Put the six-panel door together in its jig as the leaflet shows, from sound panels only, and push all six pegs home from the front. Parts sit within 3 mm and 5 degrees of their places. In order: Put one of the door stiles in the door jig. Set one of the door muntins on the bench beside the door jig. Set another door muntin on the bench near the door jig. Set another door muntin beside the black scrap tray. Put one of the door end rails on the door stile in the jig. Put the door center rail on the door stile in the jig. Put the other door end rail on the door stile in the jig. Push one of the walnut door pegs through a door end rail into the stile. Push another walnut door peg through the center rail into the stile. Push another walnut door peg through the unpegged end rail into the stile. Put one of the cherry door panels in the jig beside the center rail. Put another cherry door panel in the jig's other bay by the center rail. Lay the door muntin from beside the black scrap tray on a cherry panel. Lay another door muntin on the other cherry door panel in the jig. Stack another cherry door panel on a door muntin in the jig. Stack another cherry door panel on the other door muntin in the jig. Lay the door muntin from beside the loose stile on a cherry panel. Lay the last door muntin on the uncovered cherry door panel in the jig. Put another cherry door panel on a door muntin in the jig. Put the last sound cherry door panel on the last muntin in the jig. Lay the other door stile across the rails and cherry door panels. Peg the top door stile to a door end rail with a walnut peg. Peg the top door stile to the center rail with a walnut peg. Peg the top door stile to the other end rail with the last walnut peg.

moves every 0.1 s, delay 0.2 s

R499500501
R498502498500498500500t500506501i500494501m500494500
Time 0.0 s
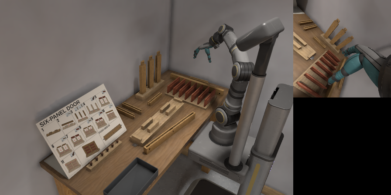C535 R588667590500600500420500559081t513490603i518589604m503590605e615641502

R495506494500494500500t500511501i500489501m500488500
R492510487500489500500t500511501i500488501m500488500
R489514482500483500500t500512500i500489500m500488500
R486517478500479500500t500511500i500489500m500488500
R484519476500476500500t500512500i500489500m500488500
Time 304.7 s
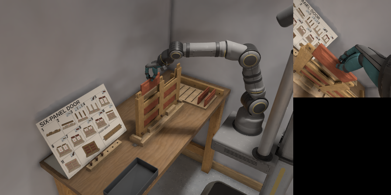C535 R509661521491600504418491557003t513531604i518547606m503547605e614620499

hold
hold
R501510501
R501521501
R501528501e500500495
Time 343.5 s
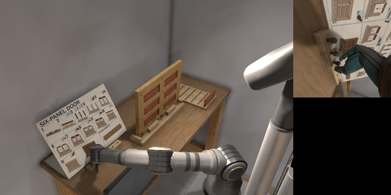C535 R447737469538577552419500559011t513522605i513556605m505536562e515668395

Rt500503500i500498500
Rt500506500i500495500
hold
Rt500505500i500495500
Rt500505500i500495500
Rt500501500
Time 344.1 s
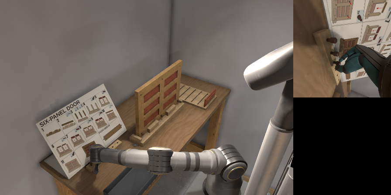C535 R447737469538577552419500559005t513527605i513552605m505536562e515668395

Rt500504498i500496498
Rt501508497i502492497m500500498
R501499501t501512496i502490496m500500497
R501496501
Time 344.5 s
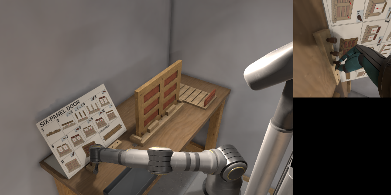C535 R447737469538577552419500559003t513528605i513550606m505536562e515668395

R501492500i501490496m500500497
R500489500i501489496m500500497e501496498
R500487500t501511496e502495497
R500485501t501512496m500500497
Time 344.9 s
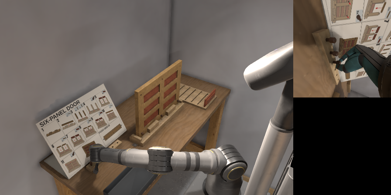C535 R447736469538577552419500559001t513529604i514549605m505537559e515668395

R501485501
R501488501i502489496m500500498
Rm500500498
hold
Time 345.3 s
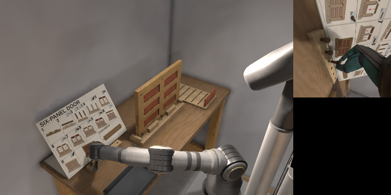C535 R447732469538577552419500559001t513529604i513549605m505537556e515666394

hold
Rm500501498
hold
R501498502
R502492509500502502500
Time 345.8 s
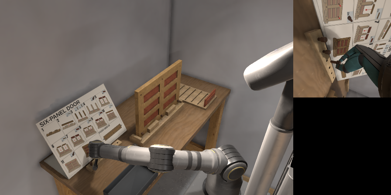C535 R447730469538577552419500559001t513529604i513549605m505537553e516665394

R503483518499504505500
R507470529499506509500
R511459538498508512500
R517451545498509514500
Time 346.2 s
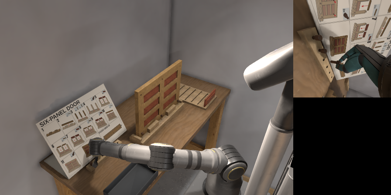C535 R448728471537577551420499560001t513529604i513549605m505538553e516664395

R521446549498511516500
R525444550498512517500
R528443549498513518500
R531444548498513519500
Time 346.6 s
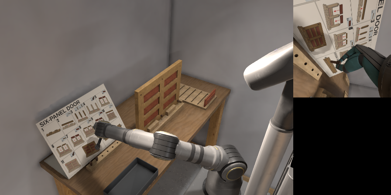C535 R452715483531583547427489567001t513529604i513549605m505538553e518656400

R534445547498513519500
R537446547498514520500
R540447546498514520500
R543448545498514521500
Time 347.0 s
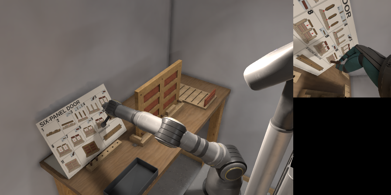C535 R462696499518590541442476578001t513529604i513549605m505538553e524646405

R546449544498514521500
R549452542497515521500
R551454541497515521500
R554456541497515522500
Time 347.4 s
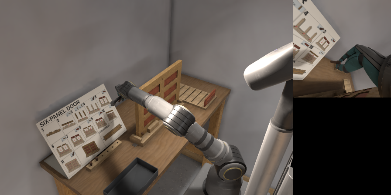C535 R474680513503593537461467586001t513529604i513549605m505538553e531637410

R556458540498515522500
R559462539498515522500
R561464538498515522500
R563468537497515521500
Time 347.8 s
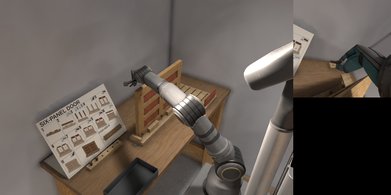C535 R490667525487593535484463591001t513529604i513549605m505538553e539630415

R566472536497515521500
R567477535498515521500
R569482534498514521500
R570488534498514521500
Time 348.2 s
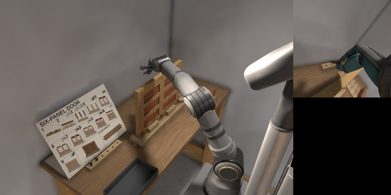C535 R510657536472589536507465593001t513529604i513549605m505538553e548626420

R572493534498514521500
R572501533498514520500
R572508533498514519500
R569516533498513519500
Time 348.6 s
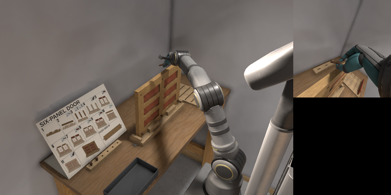C535 R531653547458582539529471591001t513529604i513549605m505538553e557624426

R566524533498513518500
R560532533498512517500e518513532
R552537533498511516500e516516533
R536538532498509514500
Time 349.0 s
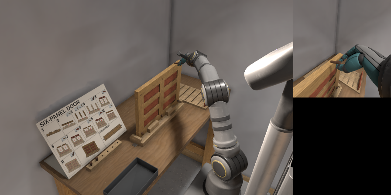C535 R552658557448573544546481587001t513529604i513549605m505538553e564625433

R521534530499508511500
R504524525500506508500
R494515519500504505500
R491507512
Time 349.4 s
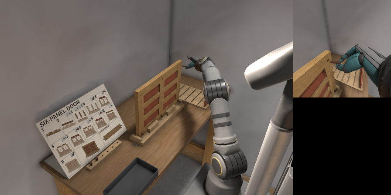C535 R563669567442566548557490582001t513529604i513549605m505538553e568630444

hold
hold
hold
hold
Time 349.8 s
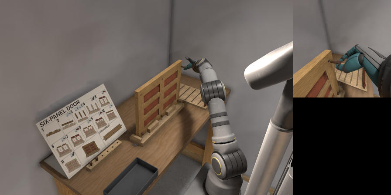C535 R561671571442564550559492580001t513529604i513549605m505538553e567634448

hold
hold
R499499499
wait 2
R499500499
hold
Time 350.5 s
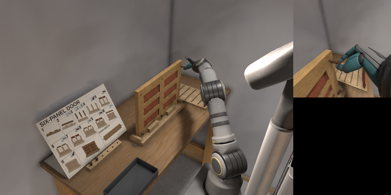C535 R561671571442564550559491580001t513529604i513549605m505538553e567634448

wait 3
R499499501499501500500
R498499502499502499500
R496499503
R495499503
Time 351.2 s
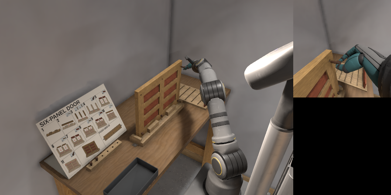C535 R561671570442564550559492580001t513529604i513549605m505538553e567634448

R495500503
R496500503500501499500
R496500502
Rt502511496
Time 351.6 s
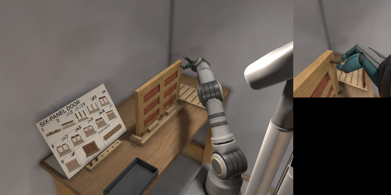C535 R559671571443565550560492579001t513529604i513549605m505538553e565635448

hold
hold
hold
R497499503499500500500
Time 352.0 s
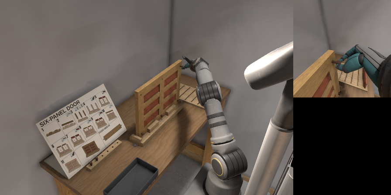C535 R559671572444565550561491579001t513529604i513549605m505538553e564636449

R493499505499500499500
R490499507498500498500
R489499508
R488499508499501498500
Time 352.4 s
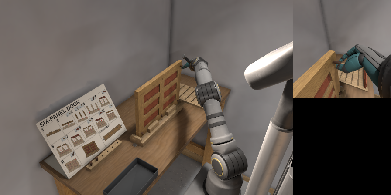C535 R558671573444566550561492579001t513529604i513549605m505538553e563637449

R488499508499501498500
R488499508499501497500
R489499508
R492499505499500498500
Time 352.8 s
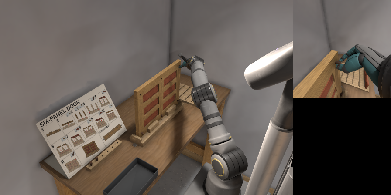C535 R554671575446568549561492579001t513529604i513549605m505538553e560641452

R495500503
hold
R498500501
hold
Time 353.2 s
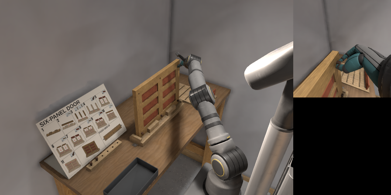C535 R552671576447570549561491579001t513529604i513549605m505538553e559644454

hold
R500500500t502508498i501492497
Rt501503499i501497499
Rt500499500i500501500
R500500500t500499500i500501500
R500500499t500498500i499502500
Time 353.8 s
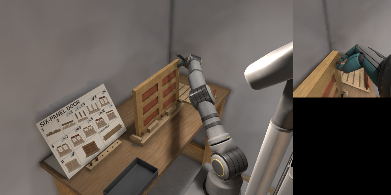C535 R552671577447570549561491579002t513529604i513549605m505538553e559644454

R501500499t500498500i499502500
R502500498t501494500i500506500m500500501
R505500496t501490500i500507500m500500502
R507500495i500506500m500499506
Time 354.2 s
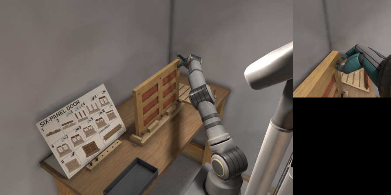C535 R552671576447570549561491579005t512527604i513552605m505538553e559643453

R509500494t500495500i500504500m500500505
R513500491t500499500m500500505
R516499488m500500504
R516498483500499499500m500499503
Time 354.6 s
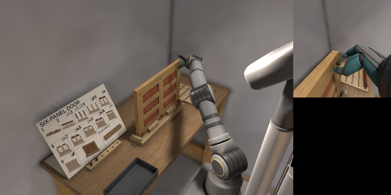C535 R554671575447570549561491579016t513519604i513558605m505537556e559642452

R513495479500498497500m500499503
R503490473500496495500
R491484466500494492500
R476477460501492489500
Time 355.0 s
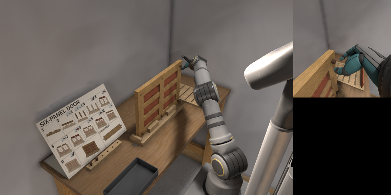C535 R559670570447570548560490579017t513519604i513560605m505536561e562636448

R463473457501490487500
R452471457501489485500
R445472460501488484500
R440474463501488483500
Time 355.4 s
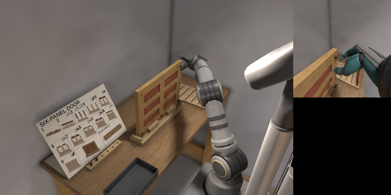C535 R554665559451575546553484583017t513519604i513560605m505536562e561628437

R436477465501487483500
R433482468501487482500
R431488469502486482500e474505480
R430496471502486481500
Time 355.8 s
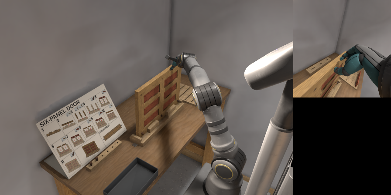C535 R539658548458581541540476588017t513519604i513560605m505536562e555624426

R429503470502486481500
R431512470502486481500
R433519469502485481500
R437526468502485481500
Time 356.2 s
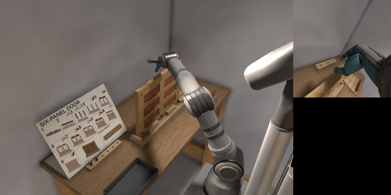C535 R515655538471588537519467593017t513519604i513560605m505536562e547627420

R440532466502485480500
R444537464502485480500
R447541463502485480500
R450543461502485480500
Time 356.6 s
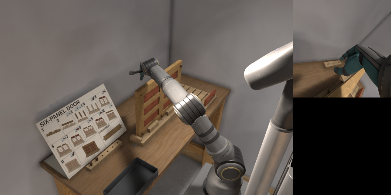C535 R495662528484592535497464593017t513519604i513560605m505536562e539631416

R453545460502485480500
R456547458502485481500
R459548457502485481500
R461548456502485481500
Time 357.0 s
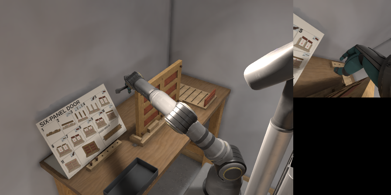C535 R479675516499593536474465590017t513519604i513560605m505536562e532636411

R463548455502486481500
R464549454501486481500
R466549453501486481500
R467549452501486482500
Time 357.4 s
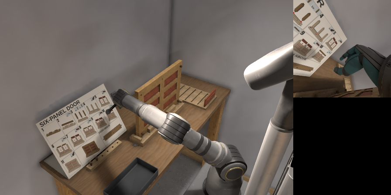C535 R467690503512591539454471584017t513519604i513560605m505536562e526643404

R468549451502487482500
R469549450502487483500
R471549449502487483500
R472548449501488484500
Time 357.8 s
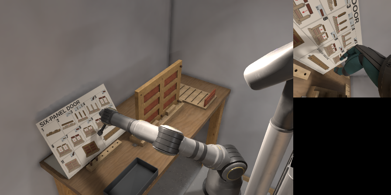C535 R458703490523588542439480576017t513519604i513560605m505536562e521651399

R474547450501489485500
R477542454501490487500
R481537461501492489500
R486529471500494493500
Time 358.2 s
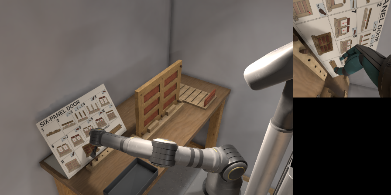C535 R447720473534581548425492566017t513519604i513560605m505536562e517660395

R492522481500496495500
R496513490
hold
hold
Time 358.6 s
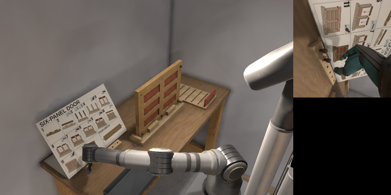C535 R442730462538577551420499560017t513519604i513560605m505536562e515668393

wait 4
R501499502
hold
hold
hold
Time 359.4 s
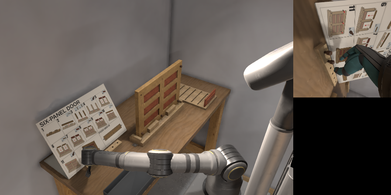C535 R442731461538577552419500559017t513519604i513560605m505536562e515670393

hold
R501506501t500504500i500496500
R502511501t500503500
R501515501t500501500i500499500
R501515501t500501500i500499500
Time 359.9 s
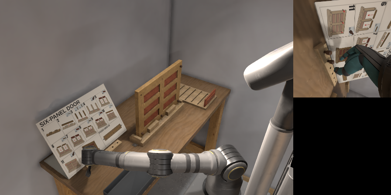C535 R442732461538577552419500559016t513519604i513559605m505536562e515670393

R501511501t500505499i500494498m500500499
Rt500499500i500499500m500501500
Rt500503499i500496499m500500499
Rt500499501i500502501m500500501
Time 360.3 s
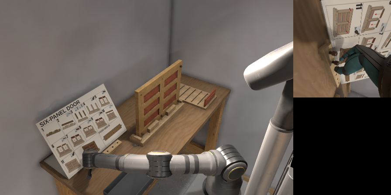C535 R442736461538577552419500559011t513522604i513556605m505536562e514672393

Rt500502500i500499500
Rt501506499i501495499m500500498
Rt500501500i500499500m500501500
Rt500503501i500498501
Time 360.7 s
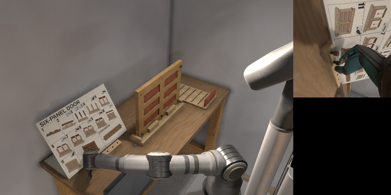C535 R442737461538577552419500559010t513523604i513555605m505536562e514673393

Ri499499501
Ri500497501m500500501
Rt499505500i500495500
Rt500506500i501494500
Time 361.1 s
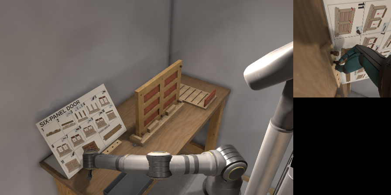C535 R442737461538577552419500559005t513527605i513552606m505537562e514673393

Rt500502499i501497499
Rt501506498i501493497m500500499
Rt501510496i502488495m500500497
Rt501513495i502487495
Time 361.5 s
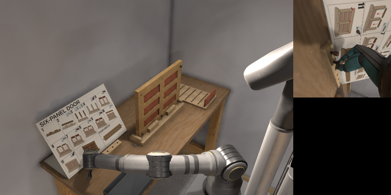C535 R442737461538577552419500559003t513528605i513550606m505537562e514673393

R500499500m500500497
R500496500m500500497
R500492500t501512496
R501489501m500500497
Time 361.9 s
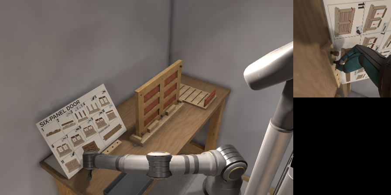C535 R442737461538577552419500559001t513529604i514549605m506537559e514673393

R501487501
R501485501
R500485501m500500498
R500488501
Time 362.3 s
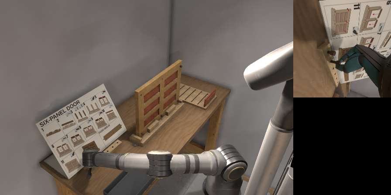C535 R442734461538577552419500559001t513529604i514549605m506537556e514671393

hold
Rm500500498
hold
hold
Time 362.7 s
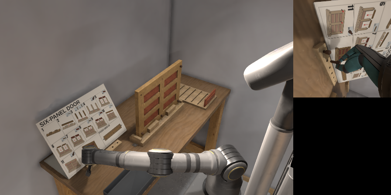C535 R442730461538577552419500559001t513529604i514549605m506537555e515669393

R505490503500501503500
R511479505500503506500e506484487
R519465509500506511500
R526455511500508515500
R534448513500511518500
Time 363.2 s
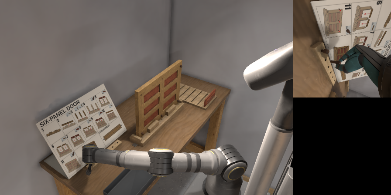C535 R443728462537577552420498560001t513529604i514549605m506537553e516667392

R539445514500512520500
R543446515500513521500
R546449515500513521500
R548454516500513522500
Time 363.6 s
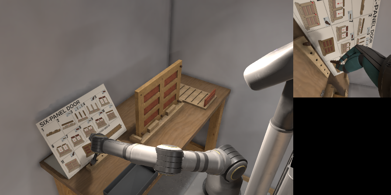C535 R451714465528583549428485567001t513529604i514549605m506537553e522655384

R549458516500513522500
R550462517500513522500
R550465518500513521500
R551469520500514521500
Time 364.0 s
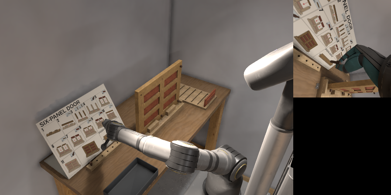C535 R463700469515587546441471575001t513529604i514549605m506537553e531645377

R551472521500514522500
R551475523500513522500
R551477525501513522500
R551480528501513522500
